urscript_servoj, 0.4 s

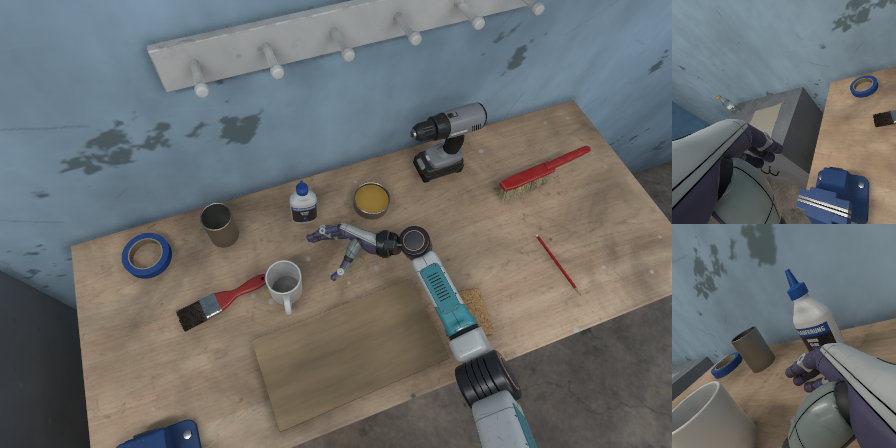R joints 17 46 25 54 101 -61 -1, 535 -580 56, 51 78 -37, 84 -55 0, 93, tips 15 -11 122, 21 104 119, 4 105 122, -12 105 120, -28 102 98. L joints 103 6 -57 87 59 -115 66, 516 -69 410, 0 0 -100, -100 0 0, 93, tips 15 10 122, 21 -103 119, 4 -105 123, -13 -106 119, -28 -101 98. Torso joints 426. Camera 364 -233 998, 17 -41 -89, -91 -42 2
servoj([0.3049, 0.8081, 0.4395, 0.9421, 1.7561, -1.0712, -0.0253]) # right
rq_move(0) # right
set_thumb([0.015, -0.011, 0.122]) # right
set_index([0.021, 0.104, 0.119]) # right
set_middle([0.004, 0.105, 0.122]) # right
set_ring([-0.012, 0.105, 0.120]) # right
set_little([-0.028, 0.102, 0.098]) # right
servoj([1.8004, 0.0981, -0.9967, 1.5177, 1.0272, -2.0091, 1.1583]) # left
rq_move(0) # left
set_thumb([0.015, 0.010, 0.122]) # left
set_index([0.021, -0.103, 0.119]) # left
set_middle([0.004, -0.105, 0.123]) # left
set_ring([-0.013, -0.106, 0.119]) # left
set_little([-0.028, -0.101, 0.098]) # left
set_torso([0.426])

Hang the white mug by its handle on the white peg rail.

servoj([0.5504, 0.8131, 0.2844, 0.7079, 1.7345, -1.2314, -0.1877]) # right
rq_move(1) # right
set_thumb([0.015, -0.009, 0.122]) # right
set_index([0.021, 0.103, 0.119]) # right
set_middle([0.004, 0.104, 0.123]) # right
set_little([-0.028, 0.101, 0.099]) # right
